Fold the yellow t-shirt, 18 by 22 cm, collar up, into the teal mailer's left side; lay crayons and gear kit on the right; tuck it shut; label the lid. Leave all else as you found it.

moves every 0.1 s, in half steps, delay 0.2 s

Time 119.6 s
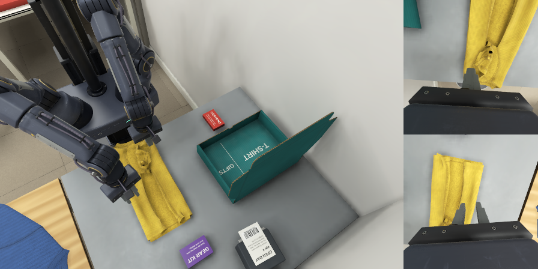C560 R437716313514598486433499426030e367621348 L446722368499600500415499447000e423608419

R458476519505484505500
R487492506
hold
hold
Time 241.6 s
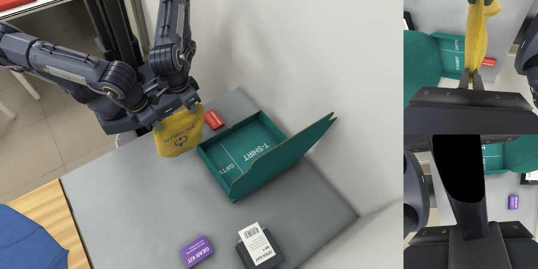C560 R465673356529596503553486416007e371610378 L492673373529596502447514584009e476603448

hold
hold
hold
hold
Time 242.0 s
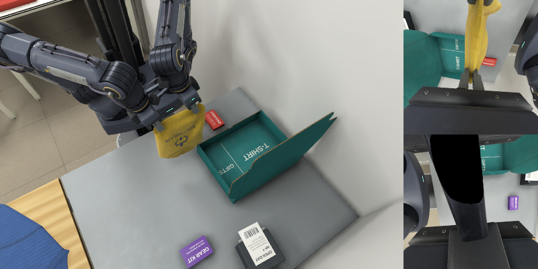C560 R464673356529596503553486416007e373610378 L491673373529596503447514584009e477603448

hold
hold
hold
hold
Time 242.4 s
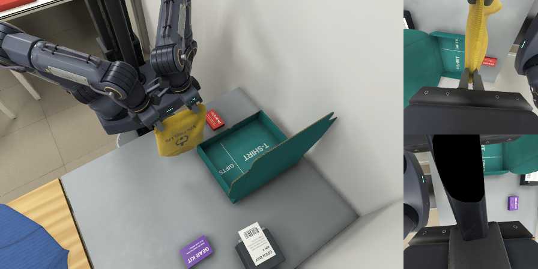C560 R465673356529596503553486416007e373610378 L492673373529596503447514584009e478603448

hold
hold
hold
hold
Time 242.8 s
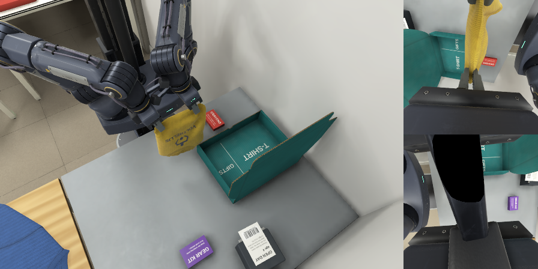C560 R465673356529596503553486416007e373610378 L492673373529596503447514584009e478603448

hold
hold
hold
hold
hold
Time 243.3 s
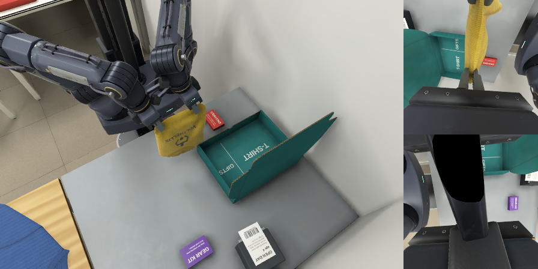C560 R465673356529596503553486416007e373610378 L492673373529596503447514584009e478603448

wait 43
R527498507496500497500 L527498507496500497500
R555498512492500497500 L555498512492500497500
R571498515491500494500 L571500515491500496500
R567498514491502494500 L569498514493500495500
